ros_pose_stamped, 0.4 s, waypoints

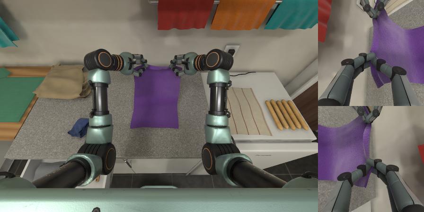R 656 -68 378, 59 56 -58, 70 0 72, 0, tips 0 -8 146, 12 -3 145, -12 4 147. L 656 70 379, 59 -56 -58, -70 0 -72, 0, tips 0 8 144, 12 1 144, -12 -6 146. Base. Head 0 56. Camera 130 0 829, 55 0 -83, 0 -100 0
right_pose: {position: {x: 0.6563, y: -0.0678, z: 0.3782}, orientation: {x: 0.541, y: 0.704, z: 0.455, w: 0.070}}
right_gripper: {position: 0.0000}
right_thumb: {thumb_x: 0.0000, thumb_y: -0.0079, thumb_z: 0.1457}
right_index: {index_x: 0.0115, index_y: -0.0030, index_z: 0.1447}
right_middle: {middle_x: -0.0115, middle_y: 0.0040, middle_z: 0.1472}
left_pose: {position: {x: 0.6559, y: 0.0698, z: 0.3791}, orientation: {x: -0.541, y: 0.704, z: -0.454, w: 0.072}}
left_gripper: {position: 0.0000}
left_thumb: {thumb_x: 0.0000, thumb_y: 0.0079, thumb_z: 0.1436}
left_index: {index_x: 0.0115, index_y: 0.0013, index_z: 0.1436}
left_middle: {middle_x: -0.0115, middle_y: -0.0056, middle_z: 0.1462}
base: {forward: 0.0000, left: 0.0000, turn_left: 0.000}
head: {pan: 0.000, tilt: 0.980}

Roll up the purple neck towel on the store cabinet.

right_pose: {position: {x: 0.6509, y: -0.0679, z: 0.3814}, orientation: {x: 0.540, y: 0.704, z: 0.456, w: 0.072}}
right_thumb: {thumb_x: 0.0000, thumb_y: 0.0096, thumb_z: 0.1365}
right_index: {index_x: 0.0115, index_y: -0.0117, index_z: 0.1403}
right_middle: {middle_x: -0.0115, middle_y: -0.0108, middle_z: 0.1399}
left_pose: {position: {x: 0.6504, y: 0.0695, z: 0.3822}, orientation: {x: -0.540, y: 0.704, z: -0.455, w: 0.074}}
left_thumb: {thumb_x: 0.0000, thumb_y: -0.0033, thumb_z: 0.1382}
left_index: {index_x: 0.0115, index_y: 0.0064, index_z: 0.1411}
left_middle: {middle_x: -0.0115, middle_y: 0.0056, middle_z: 0.1408}
